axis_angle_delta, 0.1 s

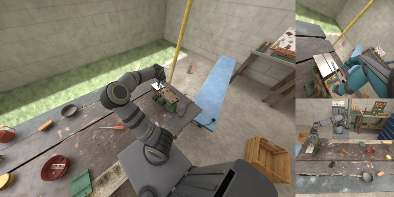R 384 -323 1025, 0 2 -100, 27 -96 -2, 53, tips 13 6 104, 20 71 105, 6 72 105. Base. Head -38 52. Camera -1 112 1560, 49 -39 -78, -62 -78 0

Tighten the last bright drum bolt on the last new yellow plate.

position: -0.3 0.1 0.2; rotation: -0.03 0.00 1.00 40.7; gripper: 5.3; thumb: 0.0 0.0 0.0; index: 0.0 0.0 0.0; middle: 0.0 0.0 0.0
base: 0.0 0.0 0.0
head: 0.1 0.0
